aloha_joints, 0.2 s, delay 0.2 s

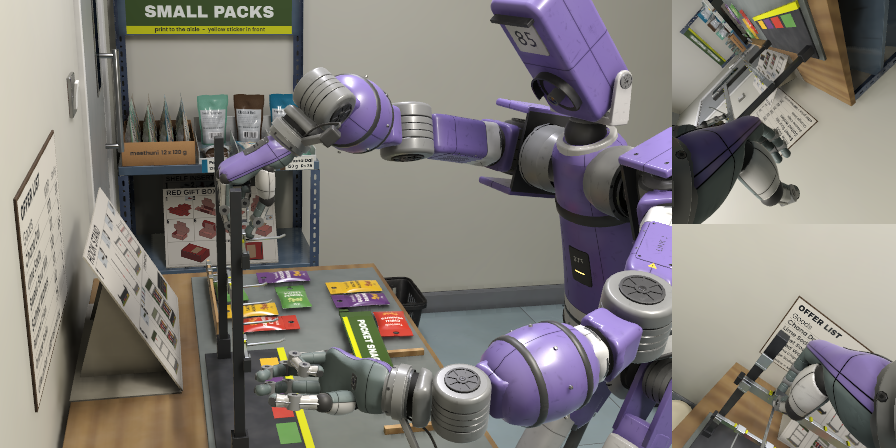R joints 122 -6 -66 33 43 -84 50, 703 -1 364, 9 -3 -100, 96 -26 9, 0, tips 17 35 124, 17 56 125, 7 45 63, -10 43 56. L joints 90 39 -71 42 -4 43 -22, 766 267 251, 99 -11 11, 10 99 11, 40, tips 15 -19 125, 24 -74 125, 7 -74 125, -10 -40 66. Torso joints 469. Base. Camera 1110 1102 757, -43 -85 -31, -89 45 2
[1.579, 0.687, -1.236, 0.739, -0.066, 0.745, -0.391, 0.42, 0.015, -0.019, 0.125, 0.024, -0.074, 0.125, 0.007, -0.074, 0.125, -0.010, -0.040, 0.066, 2.122, -0.113, -1.157, 0.572, 0.747, -1.465, 0.867, 0.00, 0.017, 0.035, 0.124, 0.017, 0.056, 0.125, 0.007, 0.045, 0.063, -0.010, 0.043, 0.056, 0.469, 0.000, 0.000, 0.000]

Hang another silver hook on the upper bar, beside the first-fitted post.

[1.577, 0.686, -1.235, 0.737, -0.066, 0.747, -0.393, 0.42, 0.014, -0.019, 0.124, 0.024, -0.074, 0.125, 0.007, -0.074, 0.125, -0.010, -0.040, 0.066, 2.166, -0.203, -1.194, 0.334, 0.851, -1.406, 0.777, 0.00, 0.018, 0.046, 0.121, 0.018, 0.046, 0.122, 0.007, 0.045, 0.063, -0.010, 0.044, 0.056, 0.470, 0.000, 0.000, 0.000]
